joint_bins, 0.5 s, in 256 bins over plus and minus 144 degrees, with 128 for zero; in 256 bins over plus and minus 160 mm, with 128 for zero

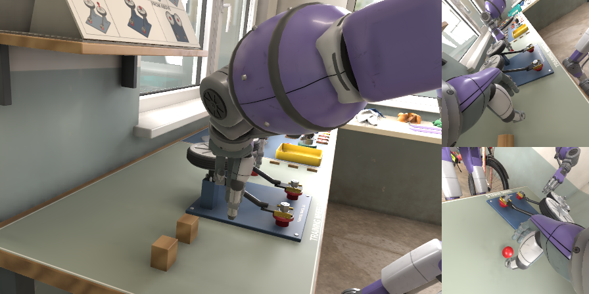R joints 75 55 -68 90 105 -68 -84, 428 -206 43, 0 0 -100, -26 97 0, 47, tips 15 15 125, 23 77 126, 6 78 126, -10 40 66. L joints 69 80 -67 120 98 -44 -48, 365 230 103, 0 0 -100, -26 96 0, 45, tips 15 -17 125, 24 -77 125, 7 -77 125, -10 -40 66. Torso joints 414. Base. Camera 231 756 349, 29 -92 -27, -94 -33 10

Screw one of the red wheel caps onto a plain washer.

127 127 128 126 128 129 127 115 128 130 128 128 126 128 128 126 128 128 128 128 128 128 128 128 128 128 128 119 128 128 128 128 128 128 128 128 128 128 128 128 128 128 128 128
